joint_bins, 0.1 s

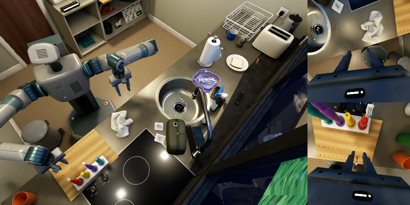R joints 123 32 -107 89 -64 92 -142, 627 -194 1033, 1 -1 -100, 25 -97 1, 32. L joints 133 59 -88 121 126 -108 73, 407 310 1118, 9 1 -100, 8 -100 0, 60. Torso joints 556. Base. Camera 996 142 2065, -39 27 -88, 51 86 4

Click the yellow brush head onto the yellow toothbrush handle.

130 134 127 142 127 125 135 63 128 128 128 128 128 128 128 119 128 128 128 128
